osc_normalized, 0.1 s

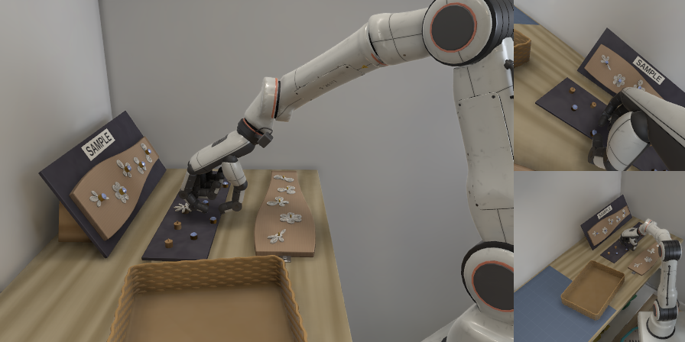R 238 -569 30, 1 -1 -100, 77 -64 2, 8, tips 24 45 154, 25 88 156, 9 62 106, -14 57 94, -30 55 85. Base. Camera 699 259 482, -54 -77 -35, -82 58 -1

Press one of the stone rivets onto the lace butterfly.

[0.001, -0.002, -0.027, 0.000, 0.000, 0.000, 0.88, 0.000, 0.000, 0.000, 0.000, 0.000, 0.000, 0.000, 0.000, 0.000, 0.000, 0.000, 0.000, 0.000, 0.000, 0.000, 0.000, 0.000, 0.000]
